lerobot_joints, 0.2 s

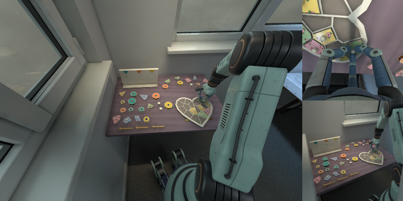R joints 43 30 98 11 44 -6, 360 -350 31, 0 0 -100, 72 -69 0, 14, tips 0 -14 146, 13 7 146, -14 8 146. Torso joints 150. Base. Camera 53 184 632, 57 -21 -79, -35 -94 0
{"j1.pos": 42.6, "j2.pos": 30.0, "j3.pos": 97.7, "j4.pos": 11.0, "j5.pos": 44.4, "j6.pos": -6.2, "grip.pos": 10, "thumb_x.pos": 0.0, "thumb_y.pos": -13.9, "thumb_z.pos": 146.2, "index_x.pos": 12.7, "index_y.pos": 7.5, "index_z.pos": 146.3, "middle_x.pos": -13.9, "middle_y.pos": 8.1, "middle_z.pos": 146.3, "t1.pos": 149.9, "forward.pos": 0.0, "left.pos": 0.0, "turn_left.pos": 0.0}

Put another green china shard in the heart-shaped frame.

{"j1.pos": 42.6, "j2.pos": 29.9, "j3.pos": 97.7, "j4.pos": 11.0, "j5.pos": 44.3, "j6.pos": -6.2, "grip.pos": 12, "thumb_x.pos": 0.0, "thumb_y.pos": -16.3, "thumb_z.pos": 146.2, "index_x.pos": 14.1, "index_y.pos": 8.1, "index_z.pos": 146.6, "middle_x.pos": -15.3, "middle_y.pos": 8.7, "middle_z.pos": 146.6, "t1.pos": 149.9, "forward.pos": 0.0, "left.pos": 0.0, "turn_left.pos": 0.0}
